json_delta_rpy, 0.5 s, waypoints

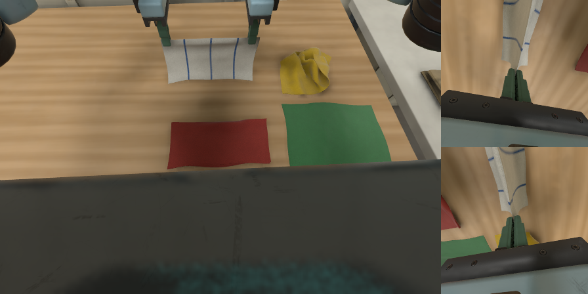R 645 -111 936, 1 -1 -100, 100 -1 1, 2. L 648 116 936, -1 0 -100, -100 2 1, 2. Base. Head -3 66. Camera 167 -3 1302, 41 -2 -91, -5 -100 0

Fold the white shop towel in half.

{"right": {"position": {"x": -6.0, "y": 0.3, "z": 12.0}, "rotation": {"roll": -0.5, "pitch": -3.7, "yaw": 1.0}, "grip": 0.01}, "left": {"position": {"x": -10.0, "y": 0.5, "z": 12.0}, "rotation": {"roll": 0.2, "pitch": -4.1, "yaw": 1.1}, "grip": 0.01}, "base": {"forward": -0.6, "left": -0.1, "turn_left": 0.0}}
